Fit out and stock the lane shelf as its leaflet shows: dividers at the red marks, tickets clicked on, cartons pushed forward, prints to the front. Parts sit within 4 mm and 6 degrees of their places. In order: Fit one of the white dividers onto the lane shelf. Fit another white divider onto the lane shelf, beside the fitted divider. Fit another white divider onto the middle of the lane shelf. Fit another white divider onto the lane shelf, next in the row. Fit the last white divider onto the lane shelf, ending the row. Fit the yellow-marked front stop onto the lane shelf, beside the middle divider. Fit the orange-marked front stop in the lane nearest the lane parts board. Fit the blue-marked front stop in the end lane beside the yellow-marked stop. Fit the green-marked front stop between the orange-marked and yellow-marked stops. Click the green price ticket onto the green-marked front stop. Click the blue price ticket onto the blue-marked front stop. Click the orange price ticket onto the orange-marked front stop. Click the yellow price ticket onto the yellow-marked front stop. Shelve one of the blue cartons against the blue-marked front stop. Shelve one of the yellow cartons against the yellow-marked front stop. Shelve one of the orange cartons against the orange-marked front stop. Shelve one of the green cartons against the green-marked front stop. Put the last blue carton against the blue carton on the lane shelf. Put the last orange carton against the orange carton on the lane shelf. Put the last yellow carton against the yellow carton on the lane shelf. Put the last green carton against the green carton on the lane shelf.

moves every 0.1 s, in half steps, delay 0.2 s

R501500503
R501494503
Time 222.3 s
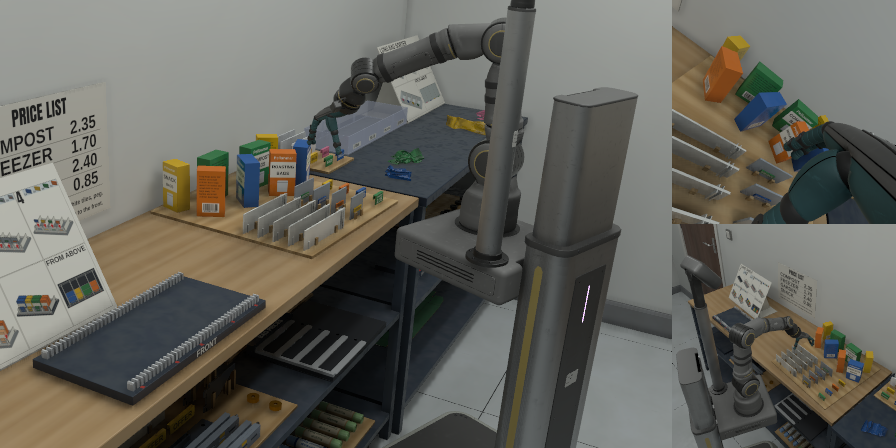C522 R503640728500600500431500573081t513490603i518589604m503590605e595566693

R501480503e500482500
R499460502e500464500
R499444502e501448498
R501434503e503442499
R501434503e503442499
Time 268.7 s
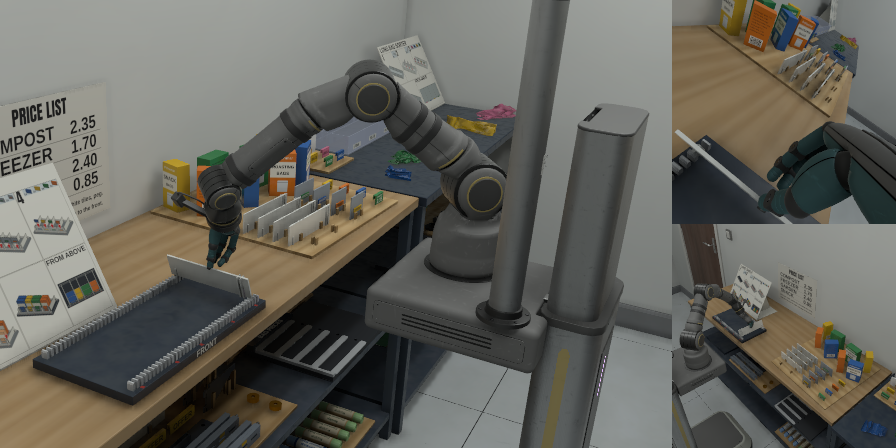C522 R454670616473596502542510590012t509520606i518544604m504544604e521576591

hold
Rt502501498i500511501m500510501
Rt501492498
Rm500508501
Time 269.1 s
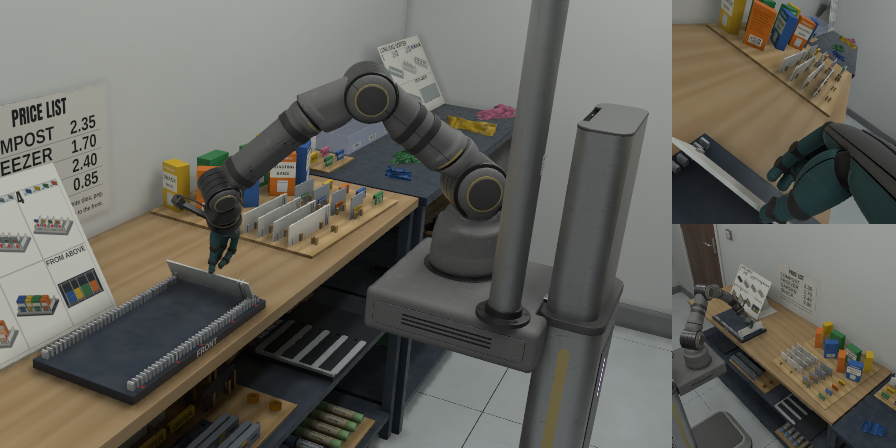C522 R454670616473596502541509590017t506515606i518544604m504544604e521576591

hold
Rt500497499
hold
hold
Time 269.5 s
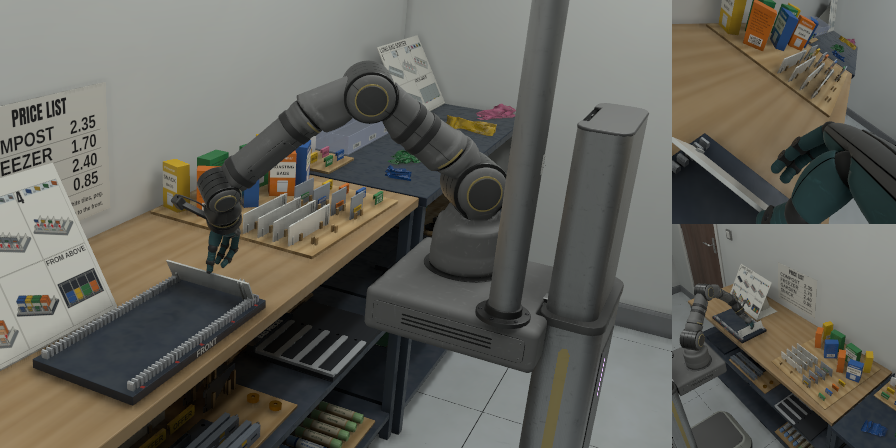C522 R454670616473596502541509590034t507508604i518554605m504554605e521576591

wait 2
R497504497506502492500
R495512491512506483500
R497520492512506483500
R500526496
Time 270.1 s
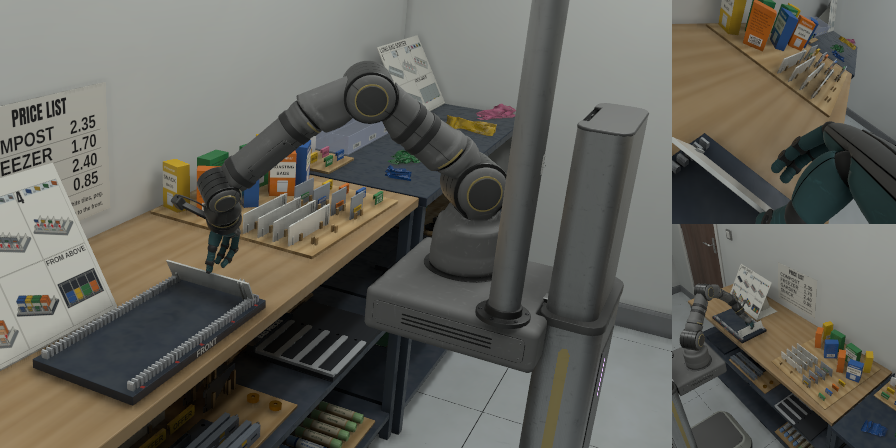C522 R454670616475597504542508590034t507508604i518555605m504554605e520578590

R504526502
R503522503
hold
R500506504
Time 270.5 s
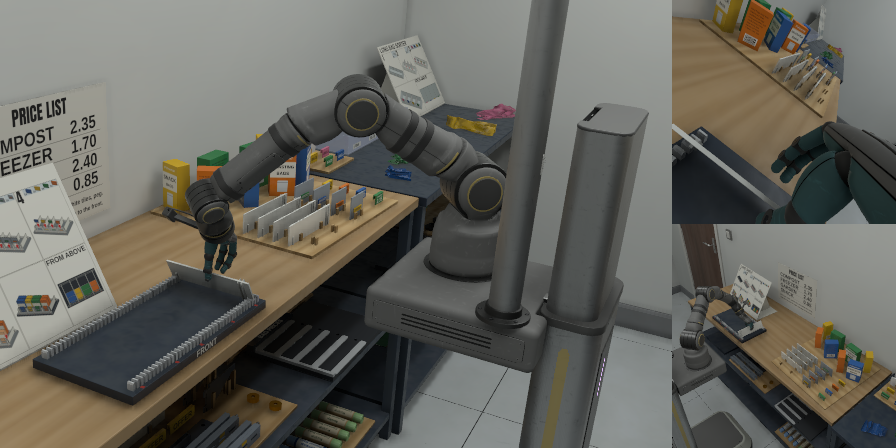C522 R454674615481598508545501590034t507508604i518555605m504554605e517582589

hold
hold
hold
hold
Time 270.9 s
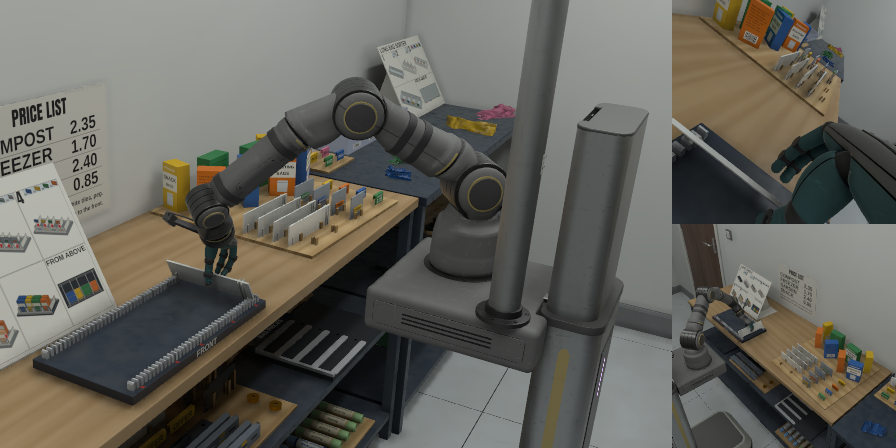C522 R454675616481598508544501590034t507508604i518555605m504554605e517583589

Rt503518500
Rt503522501
Rt503521500
hold
hold
